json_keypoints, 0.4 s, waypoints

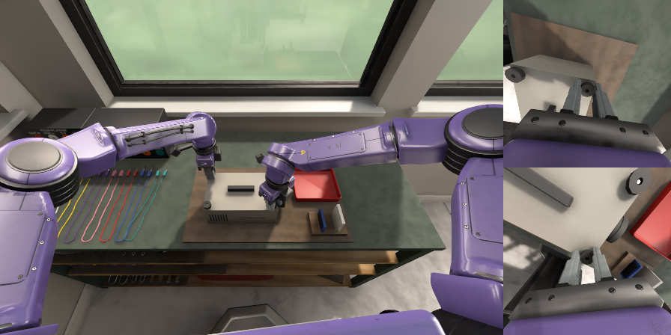R 444 -110 132, 0 0 -100, 58 -81 0, 24. L 586 89 132, 0 0 -100, 100 -7 0, 24. Base. Head -6 52. Camera 125 -7 726, 62 -6 -78, -10 -100 0
{"right": {"points": [444.2, -110.3, 251.6, 431.3, -92.4, 131.6, 457.1, -128.4, 131.6]}, "left": {"points": [586.2, 88.4, 252.1, 608.2, 87.3, 132.0, 564.1, 90.2, 132.1]}, "base": [0.0, 0.0, 0.000], "head": [-0.100, 0.900]}

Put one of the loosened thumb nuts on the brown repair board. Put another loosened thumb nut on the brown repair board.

{"right": {"points": [444.3, -110.5, 251.4, 427.1, -111.9, 131.4, 461.6, -109.0, 131.4]}, "left": {"points": [586.7, 88.9, 251.9, 597.0, 103.0, 131.8, 575.8, 74.6, 131.9]}}
